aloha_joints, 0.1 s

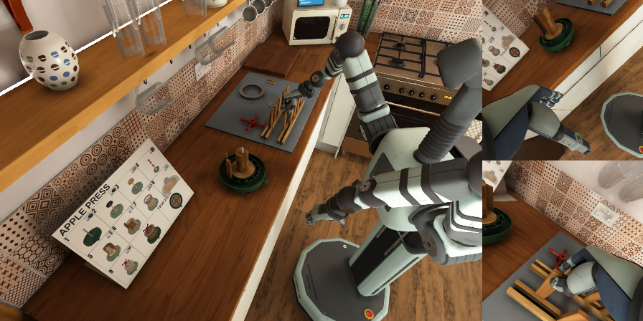R joints 154 26 -79 119 -61 -3 -21, 325 -515 156, 20 27 -94, 86 -50 4, 1, tips 12 27 104, 14 45 105, 6 36 56, -8 34 50. L joints 168 4 29 139 1 -17 0, 303 54 161, -40 5 -92, -80 47 37, 81, tips 13 10 103, 18 -89 104, 3 -89 105, -11 -90 102. Torso joints 783. Base. Camera 609 457 941, -5 -66 -75, -100 9 -1
[2.932, 0.063, 0.501, 2.431, 0.013, -0.293, 0.003, 1.00, 0.013, 0.010, 0.103, 0.018, -0.089, 0.104, 0.003, -0.089, 0.105, -0.011, -0.090, 0.102, 2.682, 0.449, -1.386, 2.084, -1.066, -0.049, -0.360, 0.01, 0.012, 0.027, 0.104, 0.014, 0.045, 0.105, 0.006, 0.036, 0.056, -0.008, 0.034, 0.050, 0.783, 0.000, 0.000, 0.000]

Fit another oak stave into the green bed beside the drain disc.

[2.930, 0.062, 0.501, 2.428, 0.013, -0.293, 0.004, 1.00, 0.013, 0.010, 0.103, 0.018, -0.089, 0.104, 0.003, -0.089, 0.105, -0.011, -0.090, 0.102, 2.626, 0.334, -1.244, 2.103, -1.000, 0.021, -0.223, 0.00, 0.013, 0.037, 0.101, 0.015, 0.037, 0.102, 0.006, 0.036, 0.054, -0.008, 0.034, 0.049, 0.783, 0.000, 0.000, 0.000]
